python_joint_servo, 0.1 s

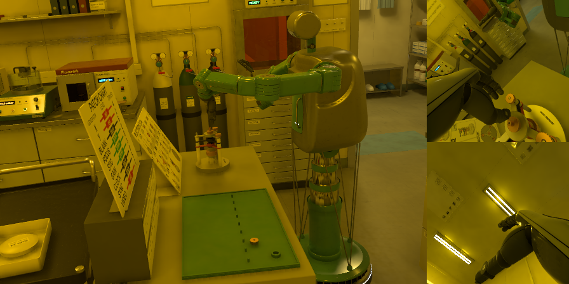R joints 41 70 -82 139 -105 -93 112, 377 -251 347, 93 0 36, -36 0 93, 96, tips 15 -12 123, 21 106 124, 4 106 125. L joints 99 32 -88 74 121 -72 -55, 530 105 210, 0 0 -100, 7 100 0, 33, tips 15 -23 124, 24 -71 126, 6 -71 125. Torso joints 330. Base. Camera 594 1918 702, -3 -95 -31, -100 6 -8
right.servo_j([0.718, 1.223, -1.424, 2.420, -1.841, -1.624, 1.948])
right.gripper.move(0.096)
right.move_thumb(0.015, -0.012, 0.123)
right.move_index(0.021, 0.106, 0.124)
right.move_middle(0.004, 0.106, 0.125)
left.servo_j([1.733, 0.555, -1.539, 1.300, 2.114, -1.250, -0.959])
left.gripper.move(0.033)
left.move_thumb(0.015, -0.023, 0.124)
left.move_index(0.024, -0.071, 0.126)
left.move_middle(0.006, -0.071, 0.125)
torso.move(0.330)
base.move(0.000, 0.000, 0.000)

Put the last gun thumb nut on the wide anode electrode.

right.servo_j([0.716, 1.221, -1.425, 2.416, -1.842, -1.625, 1.949])
left.servo_j([1.767, 0.612, -1.572, 1.370, 2.087, -1.160, -0.813])
torso.move(0.332)
